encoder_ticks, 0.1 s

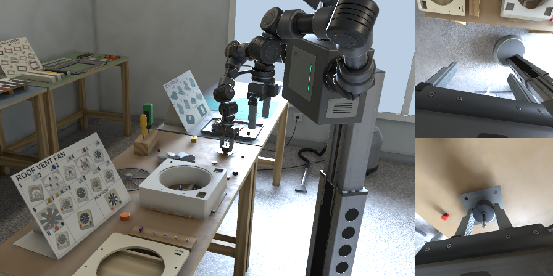R joints 69 68 -124 114 -40 -27 -95, 289 -445 29, 0 0 -100, 65 -76 0, 43. L joints 142 46 -121 130 -75 31 -49, 398 316 456, 0 0 -100, -61 -79 0, 110. Torso joints 930. Base. Camera 807 1464 878, -20 -91 -38, -98 20 3
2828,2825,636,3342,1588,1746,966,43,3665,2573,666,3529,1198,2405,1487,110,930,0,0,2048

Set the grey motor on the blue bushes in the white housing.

2844,2836,640,3363,1565,1743,978,33,3665,2574,666,3530,1198,2405,1487,110,930,0,0,2048
